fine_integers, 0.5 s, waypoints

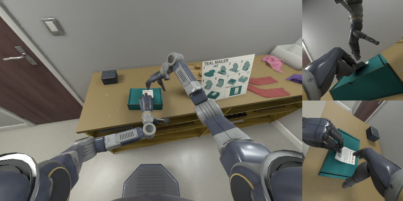R 610 -38 922, -3 -10 -99, 26 96 -11, 96, tips 15 -12 123, 21 105 125, 4 106 126, -13 106 121, -28 105 102. L 546 16 903, 83 7 -55, -55 -6 -84, 0, tips 15 -40 124, 22 -51 126, 4 -53 125, -12 -47 121, -28 -49 109. Base. Head -1 51. Camera 110 -1 1414, 63 -1 -78, -1 -100 0
60997,-3850,92219,-4069,-30934,1667,9600,1507,-1211,12303,2111,10467,12458,350,10630,12558,-1273,10645,12136,-2823,10466,10205,54559,1601,90271,-16915,15315,-8341,0,1518,-4043,12396,2169,-5115,12577,414,-5251,12527,-1203,-4740,12114,-2775,-4920,10913,0,0,0,-95,8883

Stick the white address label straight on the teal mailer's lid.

60937,-3547,89047,-4076,-30954,1633,9600,1512,-1193,12311,2113,10609,12405,354,10648,12556,-1269,10662,12131,-2825,10483,10218,54334,1586,89184,-17342,15763,-7845,0,1584,-5026,12036,2081,-4421,12281,427,-4969,12401,-1204,-4705,12143,-2768,-4917,10914,5,7,-1,-101,8882
